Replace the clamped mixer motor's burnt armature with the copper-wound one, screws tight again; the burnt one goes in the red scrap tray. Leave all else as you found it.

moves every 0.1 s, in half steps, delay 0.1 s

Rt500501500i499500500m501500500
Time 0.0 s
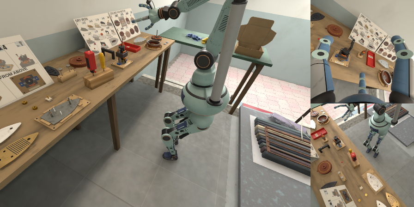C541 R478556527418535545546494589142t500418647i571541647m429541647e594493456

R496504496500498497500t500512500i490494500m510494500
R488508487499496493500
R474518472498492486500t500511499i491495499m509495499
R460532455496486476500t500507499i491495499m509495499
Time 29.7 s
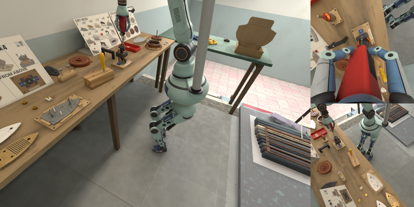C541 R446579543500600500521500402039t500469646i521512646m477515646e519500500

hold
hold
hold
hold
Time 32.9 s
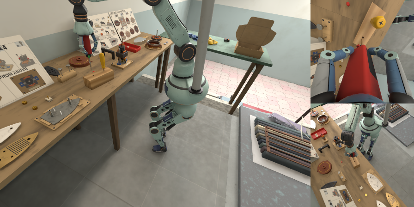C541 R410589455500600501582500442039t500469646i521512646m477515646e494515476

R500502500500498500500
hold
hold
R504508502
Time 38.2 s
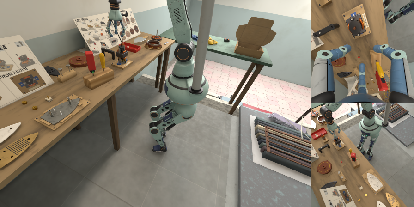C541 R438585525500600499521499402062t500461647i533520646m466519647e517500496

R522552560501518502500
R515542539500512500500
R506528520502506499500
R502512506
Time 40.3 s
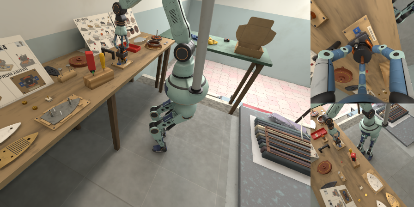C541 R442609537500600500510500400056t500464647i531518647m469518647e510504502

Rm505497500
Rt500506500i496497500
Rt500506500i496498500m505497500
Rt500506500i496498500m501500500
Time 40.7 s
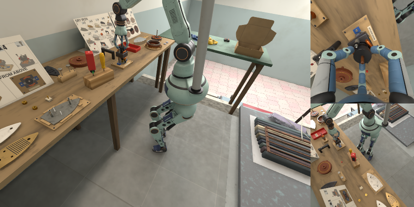C541 R442609537500600500510500400045t500470647i527515647m473515647e511504502

Rt500506500i496498500
Rt500504499i496498499m506497498
Rt500508496i489494495m514492494
Rt500510495i486491494m518489493
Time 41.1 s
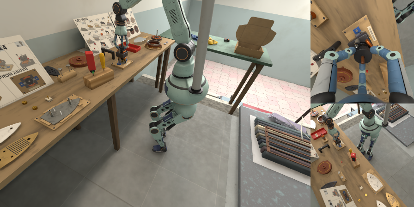C541 R442609537500600500510500400042t500473647i526515647m474516647e511504502

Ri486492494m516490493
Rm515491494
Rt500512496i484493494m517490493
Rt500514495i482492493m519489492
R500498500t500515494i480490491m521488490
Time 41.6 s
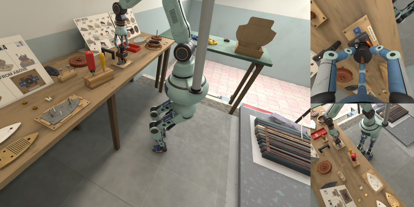C541 R442609537500600500510500400040t500474646i525514646m475514647e511504502

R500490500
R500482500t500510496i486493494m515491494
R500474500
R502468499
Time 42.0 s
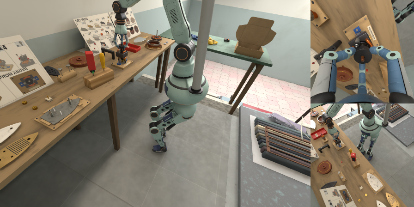C541 R442606537499600500510500400040t500474646i525514646m475514647e511503502

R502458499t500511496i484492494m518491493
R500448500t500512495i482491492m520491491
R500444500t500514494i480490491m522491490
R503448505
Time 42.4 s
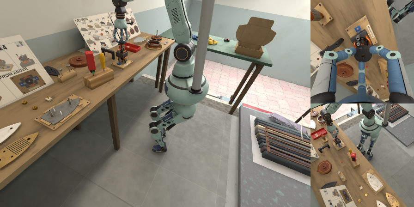C541 R442595537499600500509500400020t500482643i516509643m485509642e516501500

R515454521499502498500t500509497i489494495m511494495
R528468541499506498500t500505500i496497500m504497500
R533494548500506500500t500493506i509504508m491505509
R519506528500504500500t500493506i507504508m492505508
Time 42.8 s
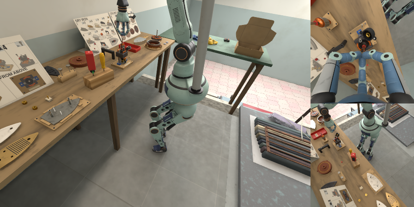C541 R448588544499600500506500400003t500489642i508504641m493504641e519500501

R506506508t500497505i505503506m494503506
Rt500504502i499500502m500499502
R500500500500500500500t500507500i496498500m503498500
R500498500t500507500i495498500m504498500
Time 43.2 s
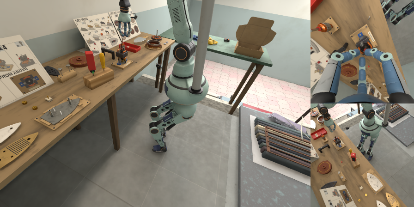C541 R448589545500600500506500400011t500487647i512507647m488507647e519500501

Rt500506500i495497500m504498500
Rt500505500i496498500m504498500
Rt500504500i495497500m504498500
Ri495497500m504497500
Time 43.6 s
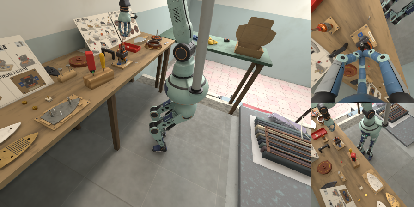C541 R448589545500600500506500400001t500493647i508505647m492505647e519500501

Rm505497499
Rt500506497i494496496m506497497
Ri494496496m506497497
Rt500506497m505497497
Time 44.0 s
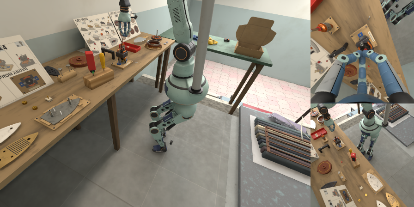C541 R448589545500600500506500400000t500494648i507504648m493504647e519500501

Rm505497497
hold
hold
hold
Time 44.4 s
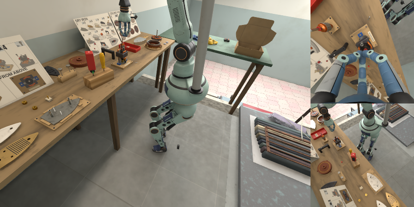C541 R448589545500600500506500400000t500494647i507504648m493504647e519500501

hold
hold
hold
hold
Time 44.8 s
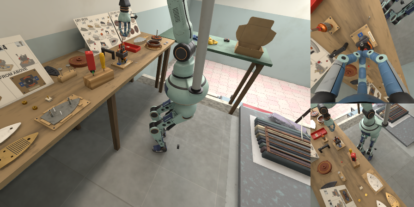C541 R448589545500600500506500400000t500494647i507504648m493504647e519500501

R498500497500506500500t500503498i496498497m503498498
R495502493500514500500t500495499i503502499m497502499
R493504490500526500500t500488499i509505499m491505499
R491506487500536500500t500486500i511506500m490506500
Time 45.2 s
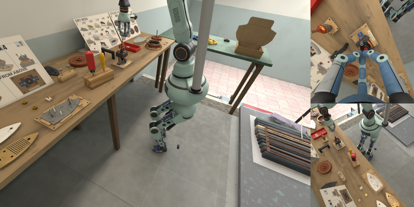C541 R448589544500600500498500400002t500492647i508505647m492505646e519500501

R490508485500544500500t500490500i509505500
R490508485500550500500
R487510485499552498500i502500500m498501500
R488510486499550498500
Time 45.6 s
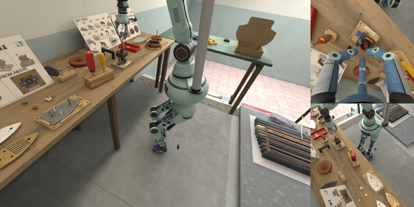C541 R445591541500600500464500407024t500480647i517510646m483510647e518500500

R488512486500550500500
R490514485500550500500
R491516487500548500500
R494518492500542500500
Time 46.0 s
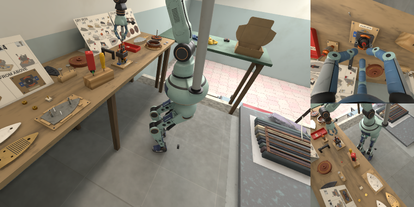C541 R443594538500600500432500427025t500480647i518510647m483510647e516501500

R497514495500530500500
R498508497500518500500
R499504498
hold
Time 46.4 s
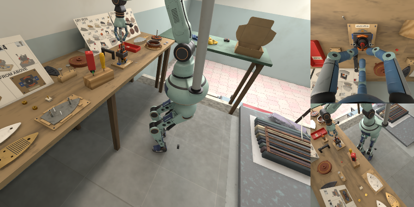C541 R442596537500600500419500442025t500480647i518510647m483510647e515502500

R500500500500500500500
hold
R502502499
R503508501
R503516501
R502528499
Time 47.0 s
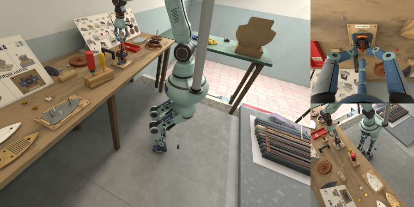C541 R443598537500600500419500442025t500480647i518510647m483510647e514502501

R502536499
R500538500
R500534500
R500528500
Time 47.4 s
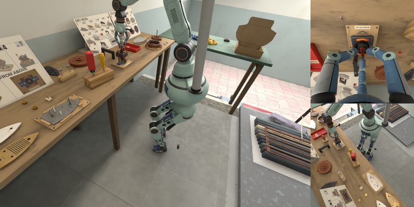C541 R443605537500600500419500442025t500480647i518510647m483511647e512503501

R500520500
R500510500
hold
R500500500
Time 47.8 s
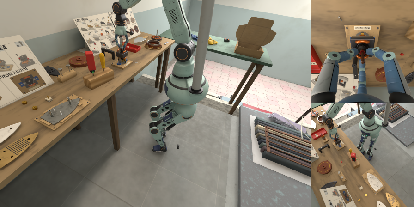C541 R443609537500600500419500442025t500480647i518510647m483511647e511504502

Rt500505500i495498500m504497500
hold
Rt500505500i495498500m504497500
Rt500505500i495497500m505497500
Rt500505500i495497500m505497500
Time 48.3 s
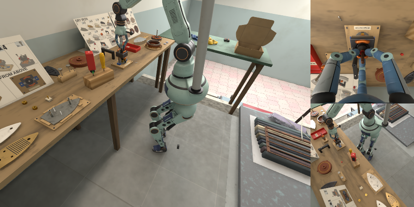C541 R443609537500600500419500442015t500485647i513508647m486508647e511504502

Rt500505500i495497500
Rt500505500i495497500m505497500
Rt500505500i495497500m505497500
Rt500501500i497499499m502499499
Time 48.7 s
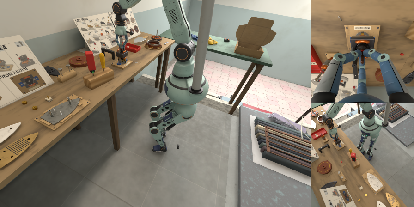C541 R443609537500600500419500442006t500490647i509505647m490506647e511504502

Rt500504497i492496495m507496495
Rt500508494i487493491m513493491
Rt500511493i485492490m515492490
hold
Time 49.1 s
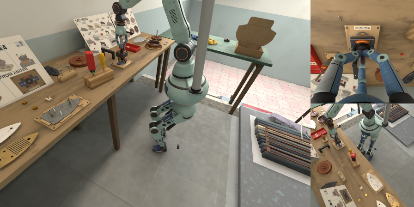C541 R443609537500600500419500442002t500491646i508504647m491504647e511504502

Rt500510495i486493491
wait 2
R500488500
R500476500
R500466500
R500458500
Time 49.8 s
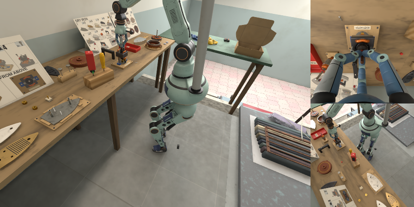C541 R443607537500600500419500442002t500491646i508504647m491504646e511503502

R502444499
R500432500
R500428500
R500428500
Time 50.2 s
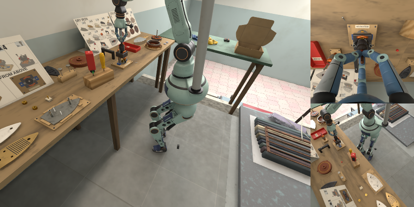C541 R443595537500600500419500442002t500491646i508504647m491504646e515501500

R500422500
R501416502
R501410502500506500500
R500410507501514504500
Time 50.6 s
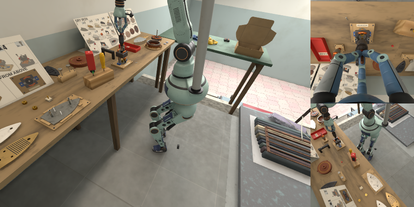C541 R443576537500600500418500442002t500491646i508504647m491504646e520499498

R501414529501526509500
R501420550502536510500
R499440569501542512500
R498460582501542512500
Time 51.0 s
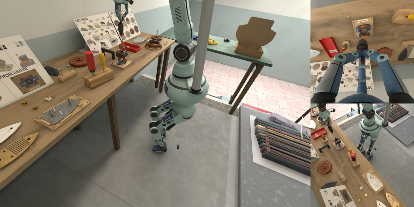C541 R443558545493600502408495462002t500491646i508504647m491504647e521499500

R497478587499542513500
R498490589500542514500
R499502586500540514500
R499508583499540516500
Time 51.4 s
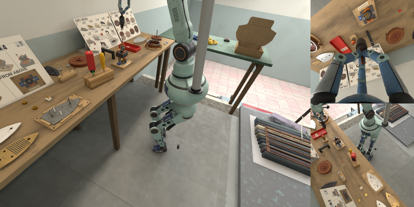C541 R442554562486599504402486489002t500491646i508504647m491504647e519500505

R500514580497542517500
R500520580496542515500
R499524579496540515500
R498528574495540518500
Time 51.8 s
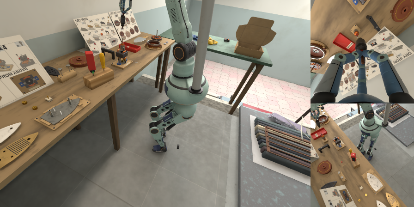C541 R441558582475597508406474524002t500491646i508504647m491504647e516504515

R500532573494540519500
R501536572493538517500
R500542570493540517500t500509495i486494491m515494491
R498546567491540518500
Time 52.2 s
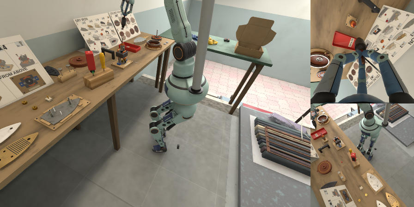C541 R441565596467594511419466549002t500491646i508504647m491504647e515507521

R500550563488538518500
R502556562488538518500
R499562559489536520500
R499568554488536521500
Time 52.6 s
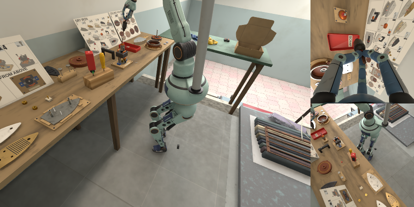C541 R441578613458589514446462575002t500492646i508504647m491505646e513513532

R500574549485536520500
R500580542485536520500
R502584530486534519500
R501578519488528518500
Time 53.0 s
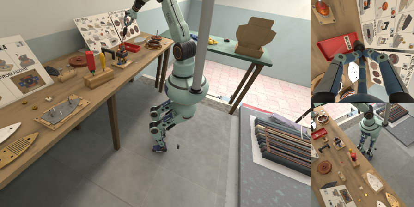C541 R440593622450585516470465589002t500492646i508504647m491505646e512518538

R501556509490520514500t500508496i484494490m514492491
R501536502494512509500
R500514500498506504500
hold
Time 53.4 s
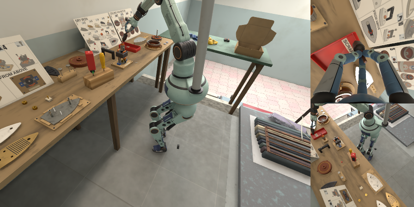C541 R441606625445581519489470595002t500492646i508504647m491505646e511521542

hold
R501498497
R501500497
R502510499
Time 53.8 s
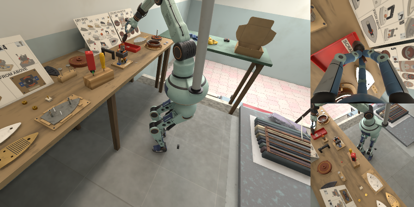C541 R440607625445581519490471595002t500491646i508504647m491505646e511521542

R503522501
R504532499501500504500
R509536499502500506500
R512532496503500508500
